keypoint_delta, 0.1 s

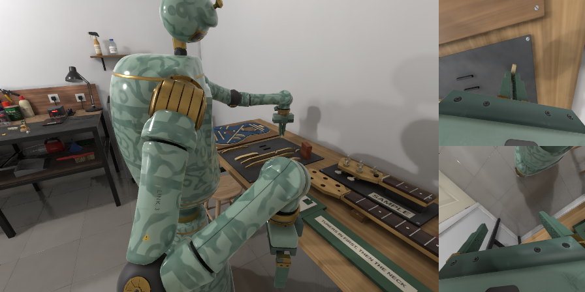R 111 426 313, -1 100 1, 8 -1 100, 110. L 354 454 1120, 1 100 0, 100 -1 -2, 6. Base. Camera 511, -2 42 91, 100 4 0

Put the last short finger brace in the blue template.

R500500500 L462487529492501497504501498 B500500500
